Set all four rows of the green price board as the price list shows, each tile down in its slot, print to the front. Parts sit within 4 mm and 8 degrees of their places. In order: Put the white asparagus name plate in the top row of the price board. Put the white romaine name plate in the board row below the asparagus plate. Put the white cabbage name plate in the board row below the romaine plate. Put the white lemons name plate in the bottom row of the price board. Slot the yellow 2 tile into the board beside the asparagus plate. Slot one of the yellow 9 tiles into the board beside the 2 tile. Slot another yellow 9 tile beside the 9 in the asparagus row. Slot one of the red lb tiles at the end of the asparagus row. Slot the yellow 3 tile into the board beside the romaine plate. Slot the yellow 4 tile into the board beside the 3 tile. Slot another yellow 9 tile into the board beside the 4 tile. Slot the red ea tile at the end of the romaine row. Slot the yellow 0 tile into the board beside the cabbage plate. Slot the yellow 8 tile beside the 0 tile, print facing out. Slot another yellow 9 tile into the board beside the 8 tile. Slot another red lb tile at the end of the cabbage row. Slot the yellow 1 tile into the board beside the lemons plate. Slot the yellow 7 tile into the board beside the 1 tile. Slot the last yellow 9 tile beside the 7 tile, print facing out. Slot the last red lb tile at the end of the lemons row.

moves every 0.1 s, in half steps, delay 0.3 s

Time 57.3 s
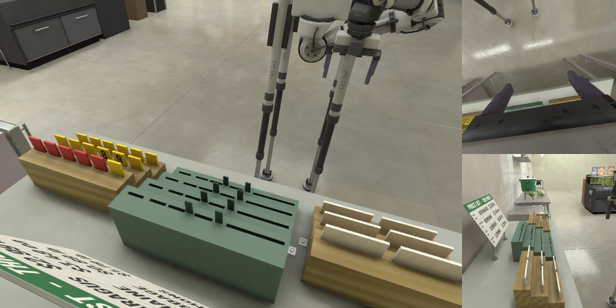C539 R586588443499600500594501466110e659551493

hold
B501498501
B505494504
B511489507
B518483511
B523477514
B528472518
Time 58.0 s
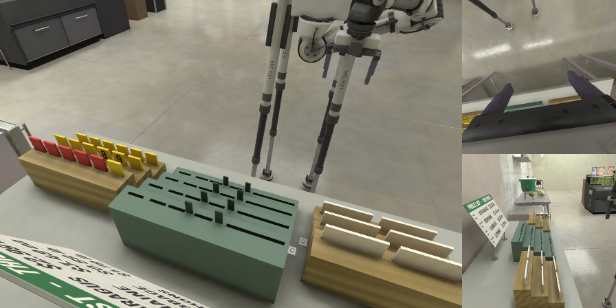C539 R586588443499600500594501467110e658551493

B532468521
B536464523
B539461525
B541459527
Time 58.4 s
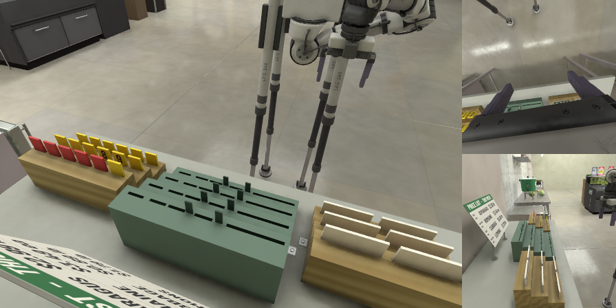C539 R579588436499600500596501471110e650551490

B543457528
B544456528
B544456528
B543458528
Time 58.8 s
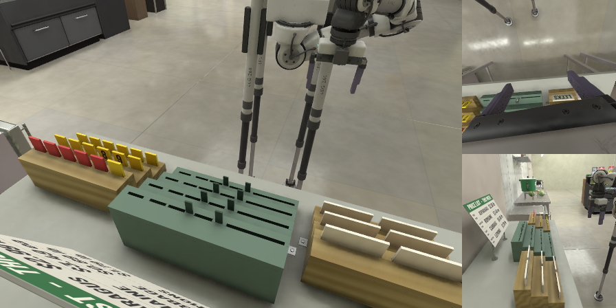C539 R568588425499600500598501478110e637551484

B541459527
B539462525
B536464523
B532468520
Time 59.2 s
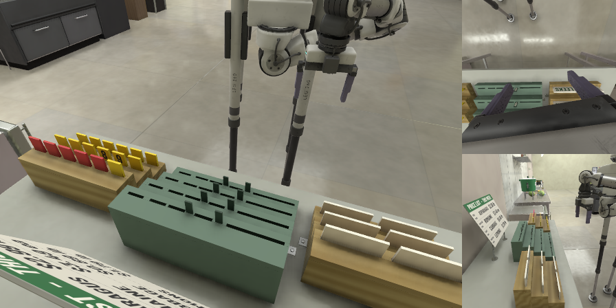C539 R558588411499600500599501486110e621551476

B527473517
B522478514
B516483511
B511488507
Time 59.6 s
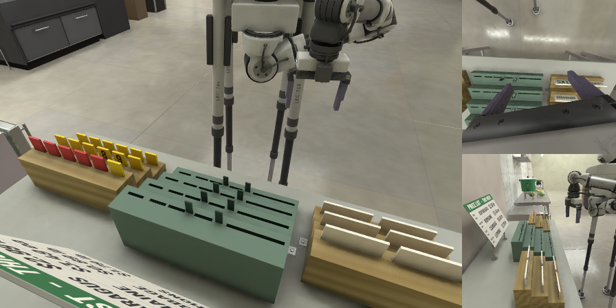C539 R550589400499600500600501492110e609551468

B505495504
hold
hold
hold
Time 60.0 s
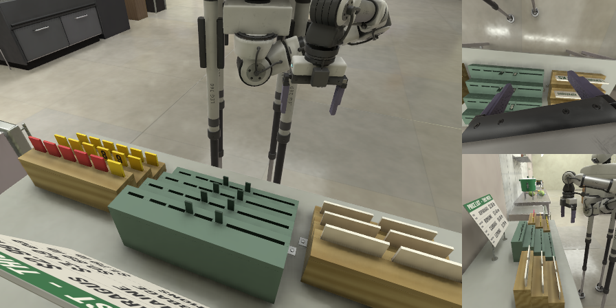C539 R547588395499600500600501495110e603551464

hold
hold
hold
R502502496500494500460
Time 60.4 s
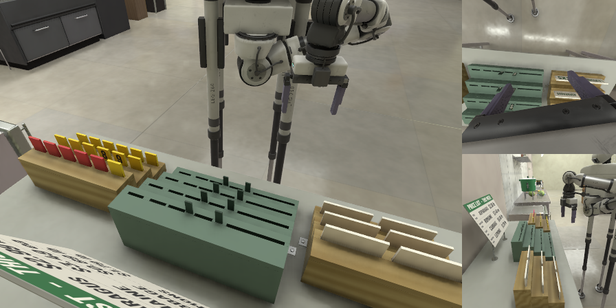C539 R548588395499600500600501495110e603551464

R501504492500488500460
R505508483500480500460
R508514475500472500500
R511518465500466500460e499500478
R511524459500464500460e504516465
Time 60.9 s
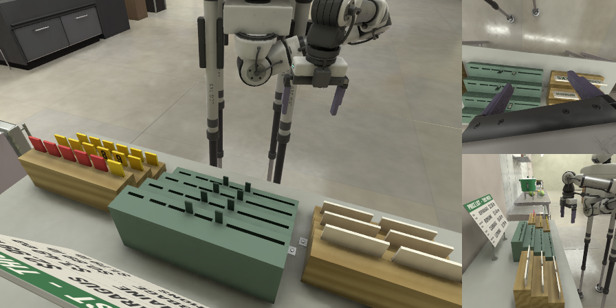C539 R548589394499600500600501499110e602550464

R514528447500464500460e502514460
R515532441500464500460
R516532437498462499473
R519534436498462499500
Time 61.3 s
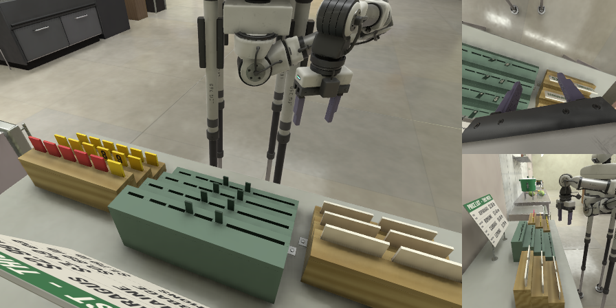C539 R550592388499600500598501521066e602551460

R520534434498462499500e496508455
R519534436500462500500e501532446
R517536435500462500500e499532447
R517536435500464500500
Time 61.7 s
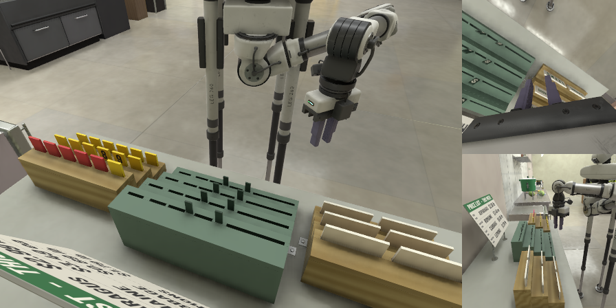C539 R553599376499600500589501546025e601551451

R518532438499464497500
R516530442498462499500
R515528450498462499500
R513524455500464500500
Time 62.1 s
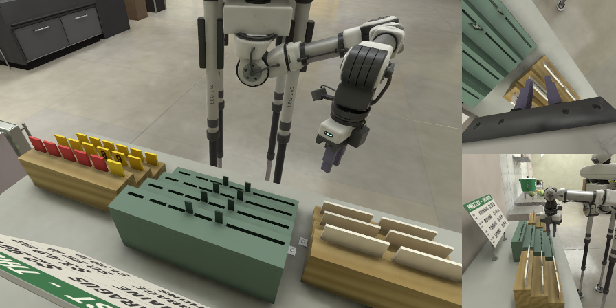C539 R557606362499600501574500568025e601556441

R511518465501466498500
R507514473498470499500
R505510483498476499500
R503506488498482499500
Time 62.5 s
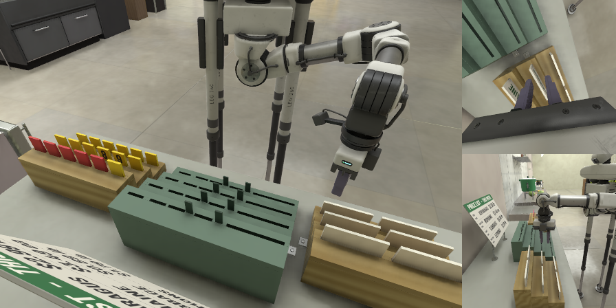C539 R560612352499600501553500585025e598557433

hold
hold
R500500500500500500500
hold
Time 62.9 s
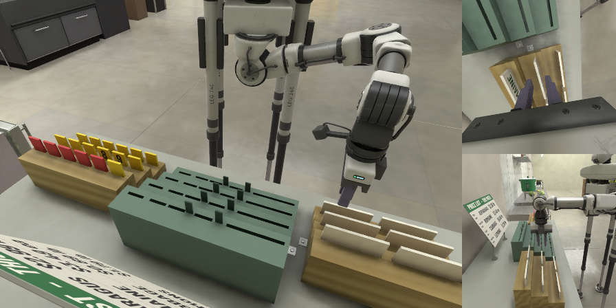C539 R561614347500600500537500593025e597557430

R500500500
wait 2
R505502498
R511506496
R516514494
R517524492
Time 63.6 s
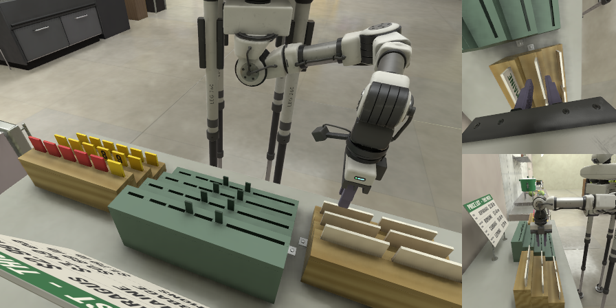C539 R562615347500600500536500593025e597557430

R514540493
R509554495499500502500
R503558497
R503554499
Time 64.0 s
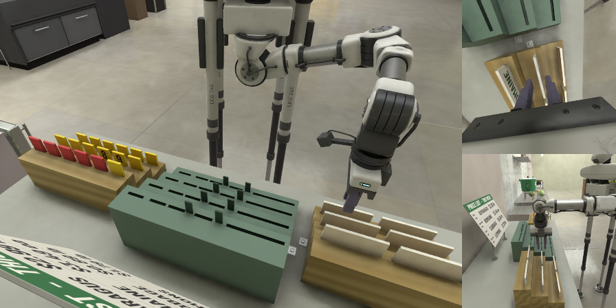C539 R565619346500600500536500593025e598560430

R501544498
R501532498
R500518500
R500508500
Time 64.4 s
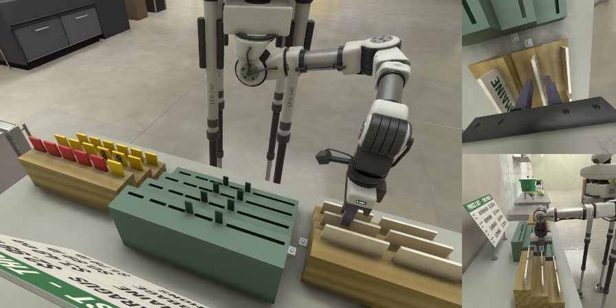C539 R565629345499600500536501593025e599564429

hold
hold
hold
R500500500500500500475
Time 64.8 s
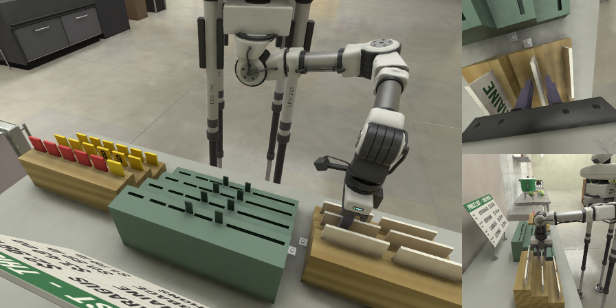C539 R565633345499600500536501593025e599567429

hold
hold
hold
hold
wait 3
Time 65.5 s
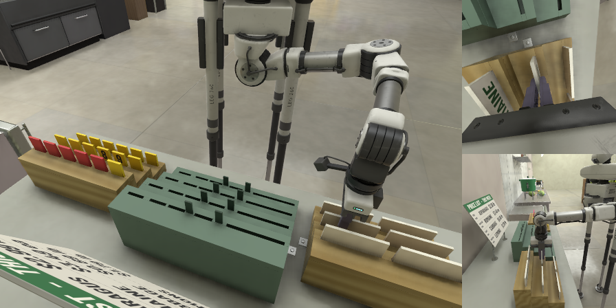C539 R565633345499600500536501593005e599567429

R500494500
R500484500
R500466500
R499444502
R492424499
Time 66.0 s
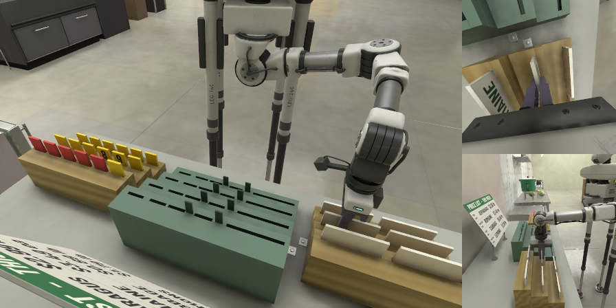C539 R565632345499600500536501593005e599567429

R478412495
R455412489
R430422481
R411434475
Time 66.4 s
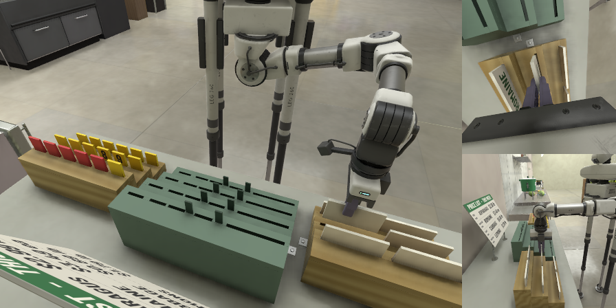C539 R565620345499600499536501593005e598562429

R398446473
R395454472e453494436
R395460472e451502433
R393464469
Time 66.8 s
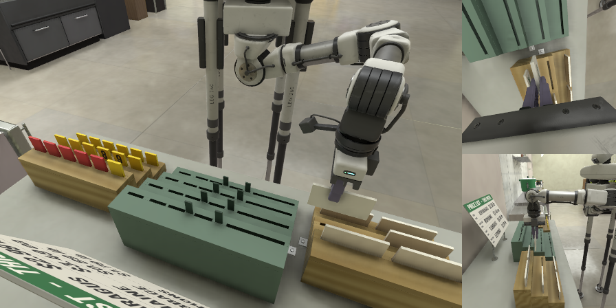C539 R547603340499600500536500593005e589552420

R391468470
R394478474
R404492474
R426514479
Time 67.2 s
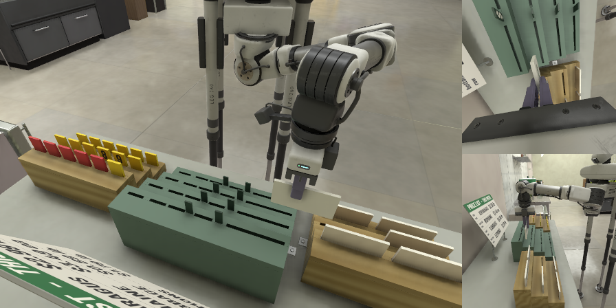C539 R528596335499600500536500593005e581552410

R452536486
R476550494
R493552497
R498542499
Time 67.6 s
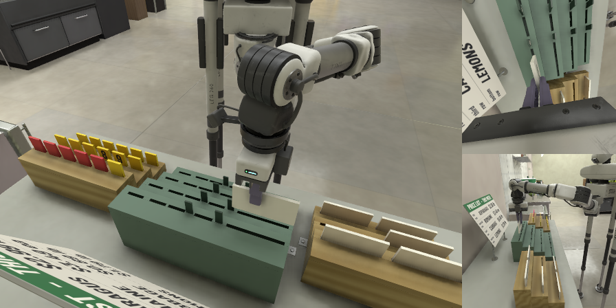C539 R509598330500600500536500593005e568552398

R500526500
R500512500
hold
hold
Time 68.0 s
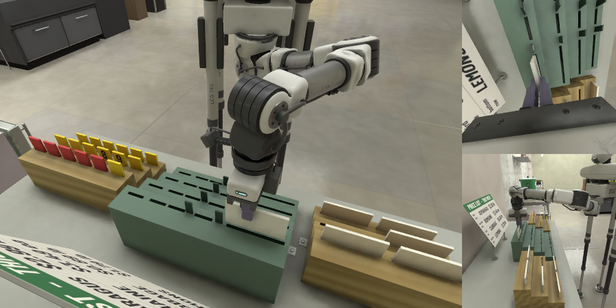C539 R508606329499600500536500593005e568555397

hold
R502502501
R503504499
R503506499
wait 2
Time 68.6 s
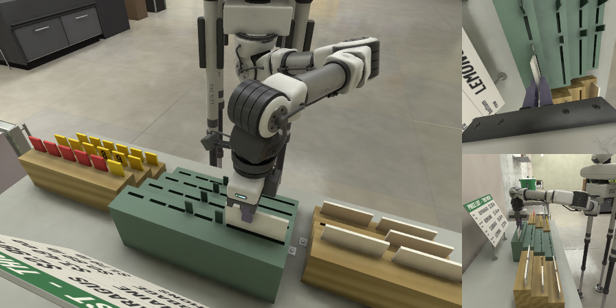C539 R508607329499600500536501593005e569556397

hold
R500506500
R500512500
R500518500
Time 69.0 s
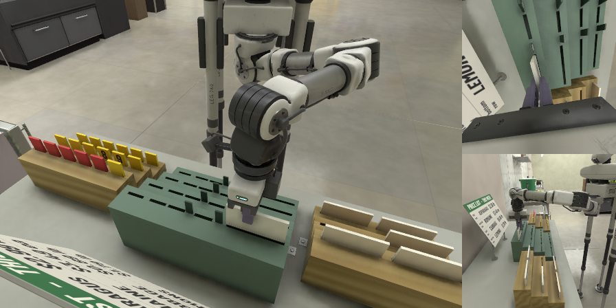C539 R509608329499600500536500593005e569556397

R500520500
R500520500
R500516500
R500510500
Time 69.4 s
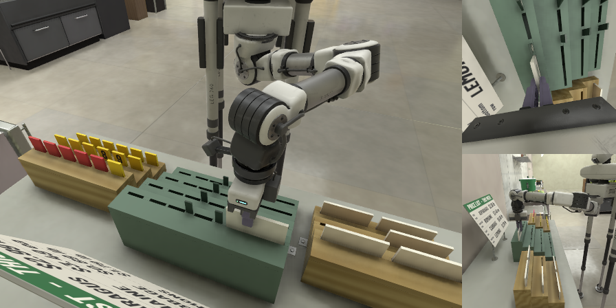C539 R509610329499600500536500593005e569557396

hold
hold
R500504500500500500520
hold
hold
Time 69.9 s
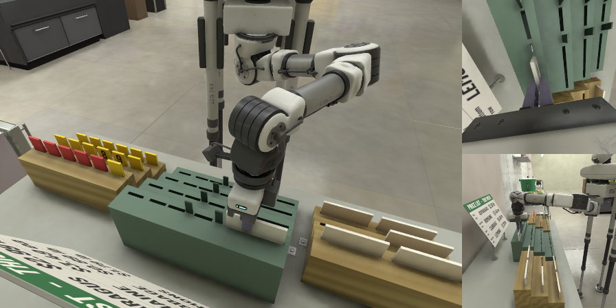C539 R509613329499600499536501593005e570558396

hold
R500502500
hold
R502492501
R500484500
R504468500
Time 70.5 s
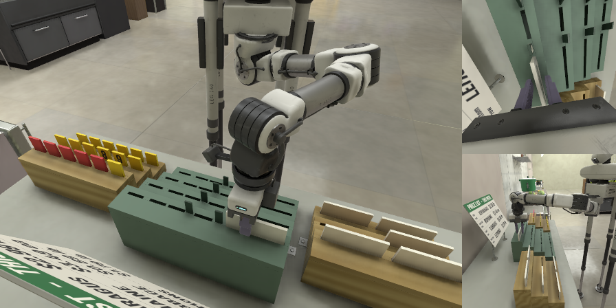C539 R509613329499600500536501593025e570559396

R511450500
R532444501
R561454500
R588474499
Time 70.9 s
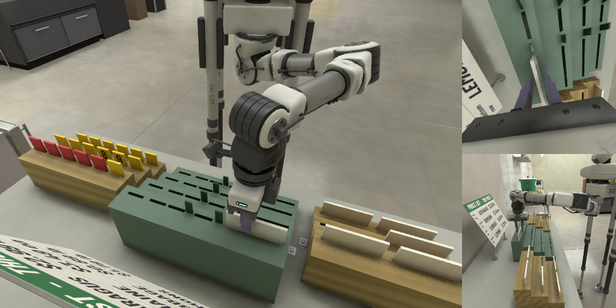C539 R509610329499600500536501593025e570557397

R606492498
R615508497
R616520498
R614530499
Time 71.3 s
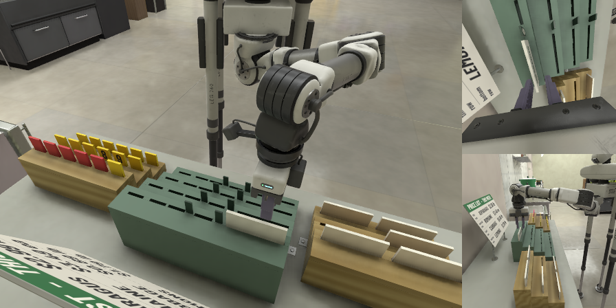C539 R523601329499600499536501593025e576554404

R609540499
R594552499
R572566499
R544568499
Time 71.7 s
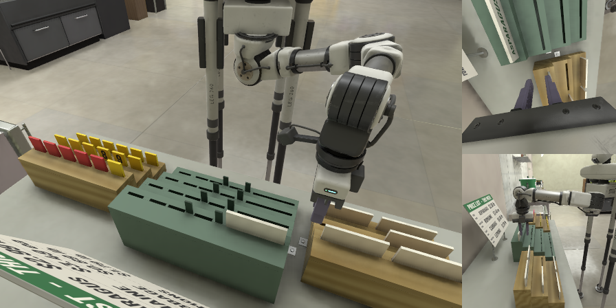C539 R546605329499600499536501593025e586559411

R520562500
R504544500500500500500
R500526500
hold
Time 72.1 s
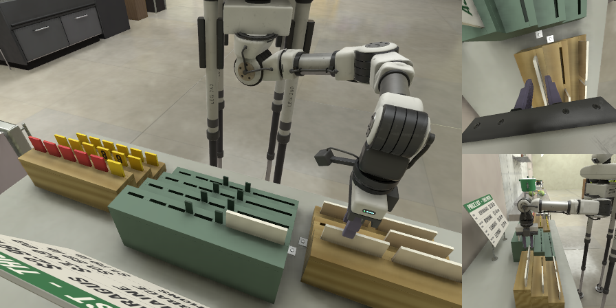C539 R559616329499600499536501593025e590564414

R500502500
hold
hold
R498500499500500500475
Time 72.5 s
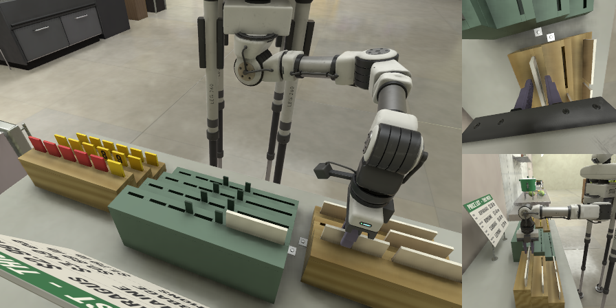C539 R559623329499600500536501593025e591567414

hold
hold
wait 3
R500494500
R500486500
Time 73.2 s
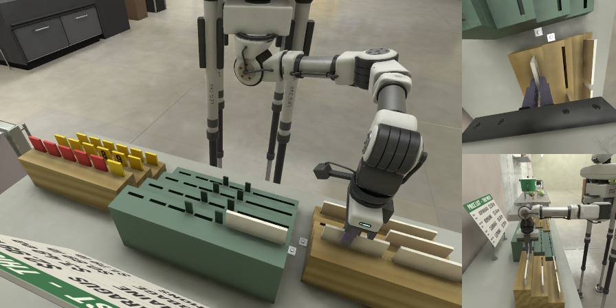C539 R559623329499600499536501593005e591567414

R500468500
R500448500
R494430504
R484422506
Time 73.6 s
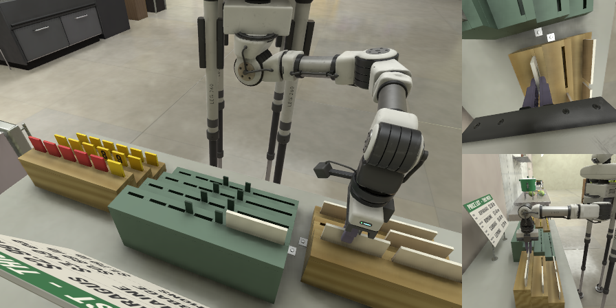C539 R559622329499600499536501593005e591567414

R463426515
R435440524
R413460534e485464500
R401478538
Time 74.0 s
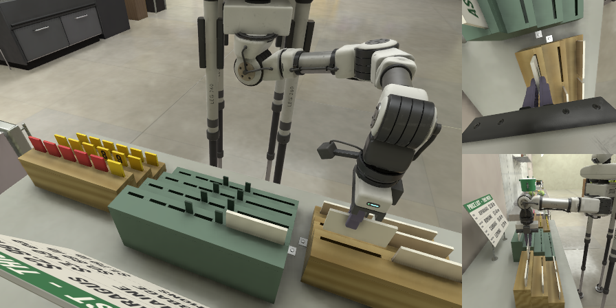C539 R558609329499600499536501593005e589561414

R398492539
R394500539
R399512537
R406526536
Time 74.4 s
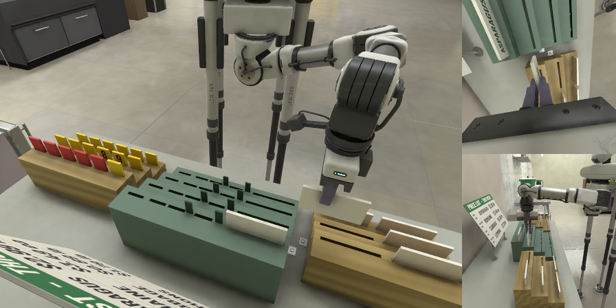C539 R539600337499600499536501593005e585553413

R426542529e490532472
R453556517e498548473
R477562508e503544482
R493556501
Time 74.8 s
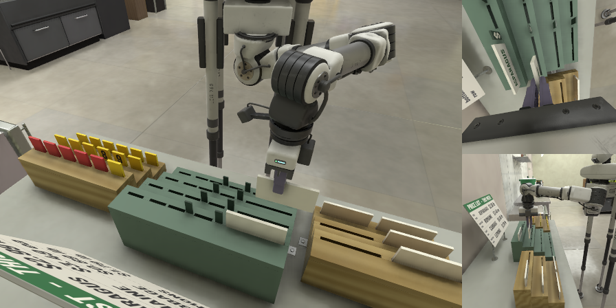C539 R522602343499600500536501593005e582552410

R499540502
R502524501
hold
R500502500
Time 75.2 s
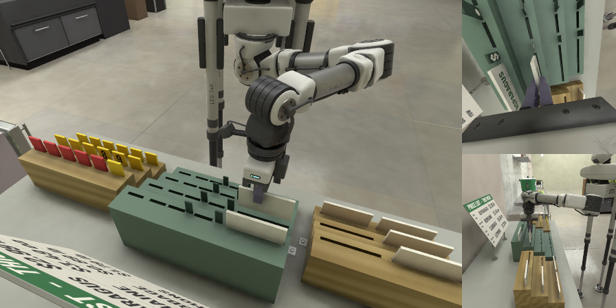C539 R515614346499600500536500593005e582560407

hold
hold
R500506500
R498514499
R498520499
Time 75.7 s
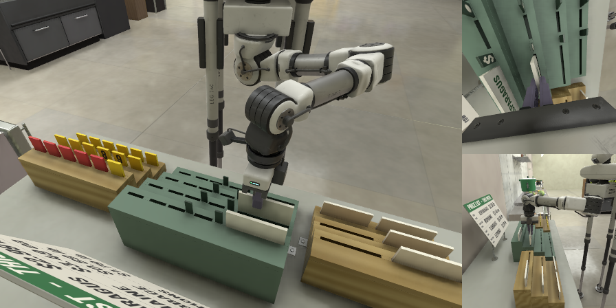C539 R515617346499600500536501593005e583561406

R500522500
R500522500
R500520500
R500512500
